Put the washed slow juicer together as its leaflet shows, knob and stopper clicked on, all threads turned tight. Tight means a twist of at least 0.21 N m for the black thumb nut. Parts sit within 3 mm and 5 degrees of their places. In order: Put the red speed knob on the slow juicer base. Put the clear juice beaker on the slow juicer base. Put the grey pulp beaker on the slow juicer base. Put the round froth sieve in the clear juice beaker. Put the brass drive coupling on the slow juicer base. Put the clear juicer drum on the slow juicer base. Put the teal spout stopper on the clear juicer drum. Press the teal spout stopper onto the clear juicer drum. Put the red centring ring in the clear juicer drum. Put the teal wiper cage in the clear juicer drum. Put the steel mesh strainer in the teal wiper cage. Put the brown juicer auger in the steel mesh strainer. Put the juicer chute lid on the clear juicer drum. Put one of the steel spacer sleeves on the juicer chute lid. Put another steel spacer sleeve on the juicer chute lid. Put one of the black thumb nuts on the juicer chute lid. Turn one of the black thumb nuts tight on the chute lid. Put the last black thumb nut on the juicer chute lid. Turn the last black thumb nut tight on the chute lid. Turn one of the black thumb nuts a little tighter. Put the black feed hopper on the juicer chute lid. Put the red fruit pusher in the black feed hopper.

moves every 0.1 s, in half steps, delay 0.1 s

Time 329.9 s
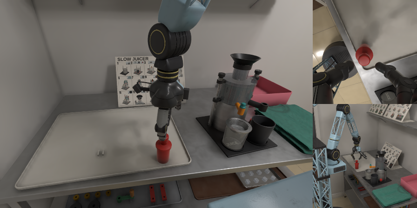C531 R512589356500600500524500597048t500463676i530625657m500534678r470623658e551420311

R498520501498500501500
R498532501
R500536500m500499500r500502498
R500532500t500504500m500496500
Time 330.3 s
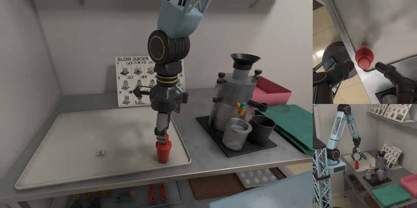C531 R511593356500600499524501597048t500463676i530625657m500534678r470623659e549422314

R500524500t500507500m500492500
R500512500t500510500m500490500
Rm500498500
Rt500504499i500498502m500494498r500502498
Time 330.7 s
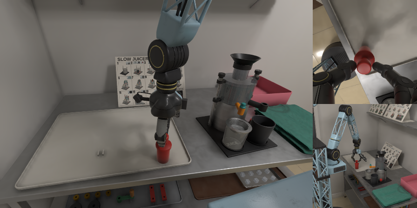C531 R511597356500600499524501597033t500470676i530625657m500526678r470622659e546424318

R500500500t500508498i500494505m500486496r500498501
Rt500512496i500493506m500478493r500494505
Rt500513496i500493506m500481494r500493506
Rt500514496i500492506m500482494r500494504
